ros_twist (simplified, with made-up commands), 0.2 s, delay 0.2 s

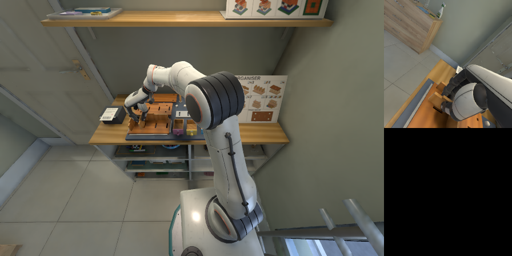R 581 386 109, 0 5 -100, 10 99 5, 2, tips 21 54 176, 34 78 177, 10 78 178, -15 60 79, -31 59 72. Base. Camera 18 149 655, 64 -8 -77, -12 -99 0

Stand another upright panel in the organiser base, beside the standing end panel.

twist: {linear: {x: 0.001, y: 0.001, z: -0.002}, angular: {x: 0.00, y: 0.00, z: 0.00}}
gripper: {position: 0.000}
thumb: {thumb_x: 0.000, thumb_y: 0.000, thumb_z: 0.000}
index: {index_x: 0.000, index_y: 0.000, index_z: 0.000}
middle: {middle_x: 0.000, middle_y: 0.000, middle_z: 0.000}
ring: {ring_x: 0.000, ring_y: 0.000, ring_z: 0.000}
little: {little_x: 0.000, little_y: 0.000, little_z: 0.000}
cmd_vel: {linear: {x: 0.000, y: 0.000}, angular: {z: 0.00}}
